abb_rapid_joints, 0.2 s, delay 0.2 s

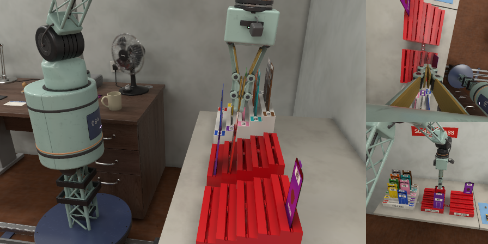R joints 26 36 91 -2 56 65, 749 -356 253, -6 0 -100, -100 -1 6, 0. Torso joints 163. Base. Camera 731 -1137 535, -16 90 -40, 99 17 0
MoveAbsJ [25.7,36.2,90.9,-1.6,56.1,64.9], vmax, fine, tool0;
g_MoveTo 0.0;
Set_torso [162.7];
Set_base [0.0,0.0,0.0];

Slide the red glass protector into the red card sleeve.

MoveAbsJ [25.5,36.9,91.6,-1.9,54.4,65.3], vmax, fine, tool0;
g_MoveTo 1.5;
